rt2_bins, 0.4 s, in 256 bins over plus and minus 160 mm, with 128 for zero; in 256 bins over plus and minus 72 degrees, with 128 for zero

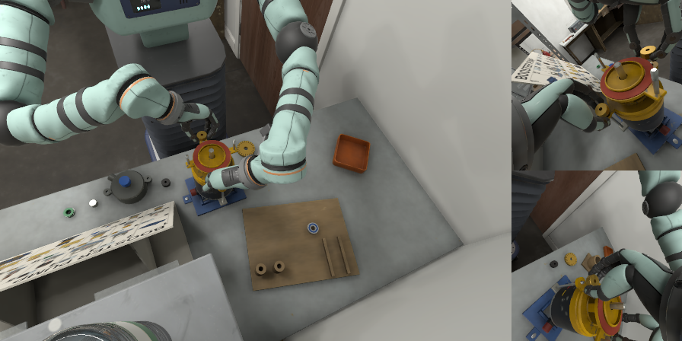R 426 -23 188, 19 3 -98, -12 99 0, 16, tips 12 25 104, 20 54 106, 5 54 105. L 556 -19 171, -19 3 -98, 19 98 -1, 25, tips 12 -20 104, 21 -59 106, 5 -57 105. Base. Camera 803 -100 760, -38 25 -89, 40 91 8

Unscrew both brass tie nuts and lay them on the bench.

0 128 127 128 128 128 128 251 128 128 128 128 128 128 128 128 128 128 127 128 128 128 110 175 128 128 128 128 129 127 128 128 128 128 128 128
